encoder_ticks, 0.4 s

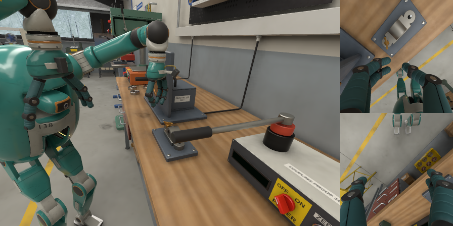R joints 126 65 -74 108 117 -97 -17, 421 -126 198, 0 0 -100, 0 100 0, 126, tips 0 -75 146, 12 74 147, -12 74 147. L joints 128 57 -91 82 -66 91 -43, 543 148 160, 0 0 -100, -6 -100 0, 24, tips 0 21 145, 12 -20 147, -12 -20 147. Torso joints 434. Camera 818 -355 375, -36 84 -41, 91 41 5
3484,2785,1202,3274,3376,941,1857,126,0,-75,146,12,74,147,-12,74,147,3503,2700,1013,2986,1297,3078,1558,24,0,21,145,12,-20,147,-12,-20,147,434

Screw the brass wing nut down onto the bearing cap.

done
